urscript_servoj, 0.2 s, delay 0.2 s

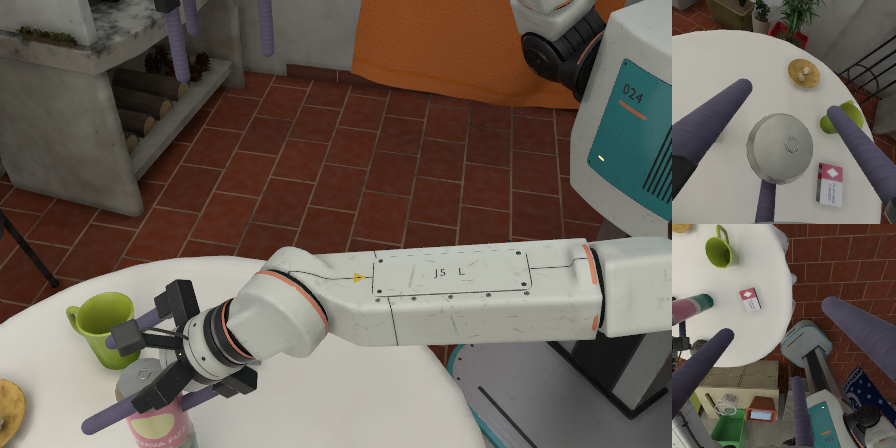R joints 153 7 -3 61 32 -112 30, 657 -329 1188, 0 0 -100, 0 -100 0, 116. L joints 108 5 57 51 -56 -34 51, 913 -73 967, 65 -41 -64, -18 -90 40, 100. Torso joints 620. Camera 927 354 1577, -40 -60 -69, -84 55 1
servoj([2.6766, 0.1172, -0.0525, 1.0695, 0.5536, -1.9473, 0.5322]) # right
rq_move(0) # right
servoj([1.8937, 0.0840, 1.0035, 0.8956, -0.9794, -0.5892, 0.8902]) # left
rq_move(34) # left
set_torso([0.620])

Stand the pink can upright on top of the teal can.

servoj([2.6789, 0.1173, -0.0528, 1.0725, 0.5527, -1.9456, 0.5313]) # right
servoj([1.9730, 0.1616, 0.9848, 1.0532, -1.0428, -0.5621, 0.9835]) # left
rq_move(0) # left
